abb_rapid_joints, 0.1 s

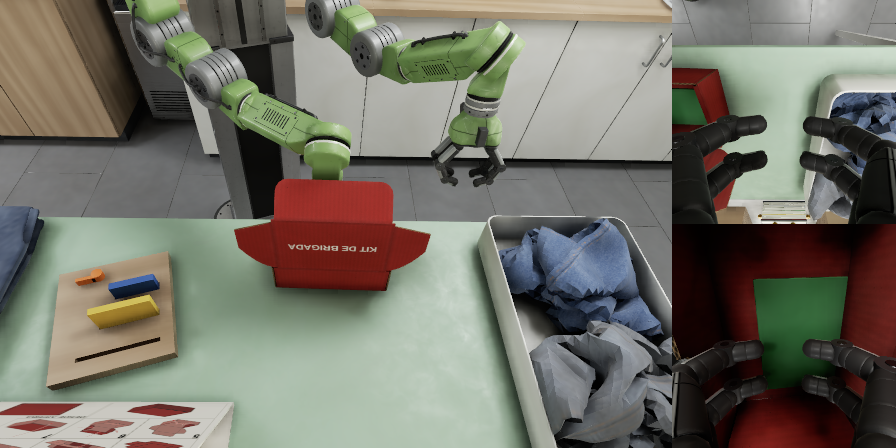R joints -29 6 63 29 32 -114 87, 540 31 852, 10 -4 -99, 93 -36 11, 32, tips 19 -24 130, 18 24 130, -18 24 130, -18 -24 131. L joints 17 1 70 49 63 -141 -69, 575 311 989, 22 -8 -97, 35 94 0, 30, tips 18 23 131, 18 -23 130, -18 -23 130, -18 23 131. Torso joints 712. Base. Camera 1046 -144 1590, -58 23 -78, 33 94 3
T_ROB_R: MoveAbsJ [-28.9,5.6,62.8,28.6,32.4,-113.5,86.9], vmax, fine, tool0;
T_ROB_R: g_MoveTo 31.7;
T_ROB_R: Set_thumb [18.9,-24.0,130.4];
T_ROB_R: Set_index [18.4,23.7,130.4];
T_ROB_R: Set_middle [-18.4,23.7,130.3];
T_ROB_R: Set_ring [-18.4,-23.6,130.7];
T_ROB_L: MoveAbsJ [17.0,1.4,70.0,49.2,63.1,-140.5,-69.5], vmax, fine, tool0;
T_ROB_L: g_MoveTo 29.7;
T_ROB_L: Set_thumb [18.3,23.2,130.7];
T_ROB_L: Set_index [18.4,-22.5,130.4];
T_ROB_L: Set_middle [-18.4,-22.7,130.3];
T_ROB_L: Set_ring [-18.4,22.9,130.6];
Set_torso [711.8];
Set_base [0.0,0.0,0.0];

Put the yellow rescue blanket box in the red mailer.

T_ROB_R: MoveAbsJ [-28.9,5.3,63.8,28.5,32.9,-114.6,87.4], vmax, fine, tool0;
T_ROB_R: Set_thumb [18.9,-24.4,130.3];
T_ROB_R: Set_index [18.4,23.4,130.3];
T_ROB_R: Set_middle [-18.4,23.9,130.2];
T_ROB_R: Set_ring [-18.4,-24.3,130.6];
T_ROB_L: g_MoveTo 29.9;
T_ROB_L: Set_thumb [18.3,22.7,130.7];
T_ROB_L: Set_index [18.4,-22.7,130.2];
T_ROB_L: Set_middle [-18.4,-22.6,130.3];
T_ROB_L: Set_ring [-18.4,22.1,130.5];
Set_base [0.1,0.0,0.0];
